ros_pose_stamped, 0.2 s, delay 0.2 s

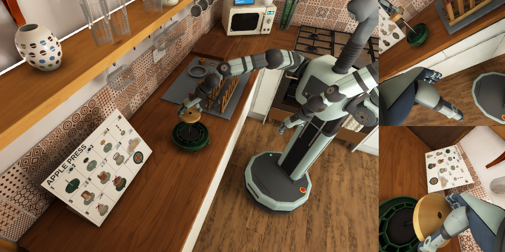R 717 -222 198, 4 -8 -100, 99 -12 5, 81, tips 13 -17 100, 17 94 101, 3 92 105, -11 86 102. L 304 55 161, -40 5 -92, -80 47 37, 81, tips 13 10 103, 18 -89 104, 3 -89 105, -11 -90 102. Base. Camera 1044 437 941, -29 -59 -75, -89 45 -1
right_pose: {position: {x: 0.7173, y: -0.2224, z: 0.1980}, orientation: {x: 0.749, y: 0.661, z: -0.013, w: 0.045}}
right_gripper: {position: 0.0806}
right_thumb: {thumb_x: 0.0134, thumb_y: -0.0171, thumb_z: 0.0997}
right_index: {index_x: 0.0174, index_y: 0.0937, index_z: 0.1011}
right_middle: {middle_x: 0.0034, middle_y: 0.0919, middle_z: 0.1047}
right_ring: {ring_x: -0.0107, ring_y: 0.0865, ring_z: 0.1024}
left_pose: {position: {x: 0.3037, y: 0.0550, z: 0.1606}, orientation: {x: 0.499, y: -0.842, z: -0.126, w: 0.160}}
left_gripper: {position: 0.0806}
left_thumb: {thumb_x: 0.0126, thumb_y: 0.0103, thumb_z: 0.1033}
left_index: {index_x: 0.0178, index_y: -0.0890, index_z: 0.1043}
left_middle: {middle_x: 0.0034, middle_y: -0.0895, middle_z: 0.1053}
left_ring: {ring_x: -0.0106, ring_y: -0.0901, ring_z: 0.1021}
base: {forward: 0.0000, left: 0.0000, turn_left: 0.000}

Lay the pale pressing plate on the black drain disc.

right_pose: {position: {x: 0.7178, y: -0.2226, z: 0.1871}, orientation: {x: 0.749, y: 0.661, z: -0.014, w: 0.044}}
right_thumb: {thumb_x: 0.0104, thumb_y: -0.0111, thumb_z: 0.1017}
right_index: {index_x: 0.0174, index_y: 0.0874, index_z: 0.1036}
right_middle: {middle_x: 0.0035, middle_y: 0.0851, middle_z: 0.1057}
right_ring: {ring_x: -0.0104, ring_y: 0.0844, ring_z: 0.1029}
left_pose: {position: {x: 0.3039, y: 0.0549, z: 0.1606}, orientation: {x: 0.500, y: -0.842, z: -0.126, w: 0.160}}
base: {forward: 0.0002, left: 0.0001, turn_left: 0.000}
